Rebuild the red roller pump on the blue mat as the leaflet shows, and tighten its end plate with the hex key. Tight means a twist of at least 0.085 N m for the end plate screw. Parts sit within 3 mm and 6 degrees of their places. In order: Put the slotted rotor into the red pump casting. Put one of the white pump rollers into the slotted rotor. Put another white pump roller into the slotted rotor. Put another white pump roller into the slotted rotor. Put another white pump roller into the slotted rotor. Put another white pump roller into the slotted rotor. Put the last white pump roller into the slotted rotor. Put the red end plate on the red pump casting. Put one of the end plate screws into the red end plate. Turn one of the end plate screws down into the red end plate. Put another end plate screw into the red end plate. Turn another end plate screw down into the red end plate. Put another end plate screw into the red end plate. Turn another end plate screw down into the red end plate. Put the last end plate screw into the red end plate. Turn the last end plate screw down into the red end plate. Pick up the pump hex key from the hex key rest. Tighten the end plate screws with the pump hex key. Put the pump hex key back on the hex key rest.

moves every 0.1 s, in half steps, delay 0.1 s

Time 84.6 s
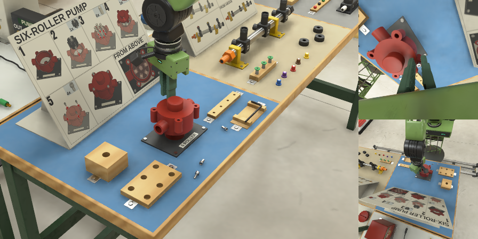C536 R493680518500600500441500581015e561534475

R528500517
R519500519
R502500514
R480500497
R471500481
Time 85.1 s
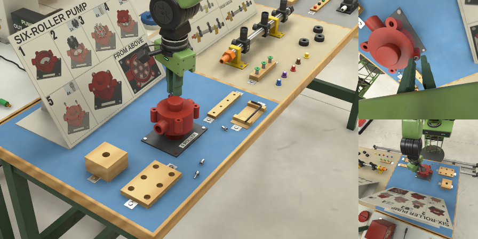C536 R497680522500600500441500581015e563533477

R479500478
R500502488
R522498504
R530500517
R521500518
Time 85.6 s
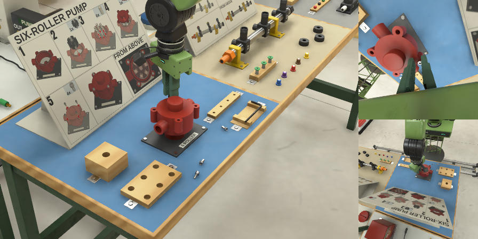C536 R495680519500600500441500581015e562533475

R508500512
hold
hold
hold
hold
R504476490500496500500
